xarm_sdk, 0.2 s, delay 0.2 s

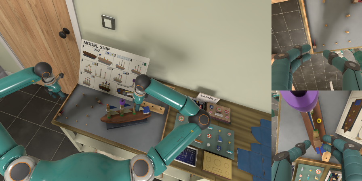R 435 -221 1000, 6 5 -100, 100 -1 6, 27, tips 0 -23 146, 12 21 147, -12 22 147. L 487 218 985, 0 0 -100, -51 -86 0, 27, tips 0 22 145, 12 -22 146, -12 -22 147. Base. Camera -24 -144 1839, 55 -8 -83, -2 -100 8
right.set_servo_cartesian([435.0, -220.5, 1000.1, 176.8, -2.7, 89.6])
right.set_gripper_position(182)
right.move_thumb(0.0, -22.5, 145.5)
right.move_index(11.5, 21.3, 146.8)
right.move_middle(-11.5, 22.0, 146.6)
left.set_servo_cartesian([487.0, 218.1, 984.7, -179.8, -0.1, -30.8])
left.set_gripper_position(182)
left.move_thumb(0.0, 22.5, 145.1)
left.move_index(11.5, -21.7, 146.3)
left.move_middle(-11.5, -21.6, 146.7)
base.move(0.0, 0.0, 0.0)

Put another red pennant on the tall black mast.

right.set_servo_cartesian([437.5, -246.6, 1029.5, 176.7, -2.7, 89.6])
right.set_gripper_position(183)
right.move_thumb(0.0, -22.4, 145.5)
right.move_index(11.5, 21.5, 146.8)
right.move_middle(-11.5, 22.1, 146.6)
left.set_servo_cartesian([490.4, 204.9, 982.7, -179.8, -0.1, -17.4])
left.set_gripper_position(183)
left.move_thumb(0.0, 22.6, 145.1)
left.move_index(11.5, -21.8, 146.2)
left.move_middle(-11.5, -21.5, 146.6)
base.move(0.0, -0.1, 0.0)
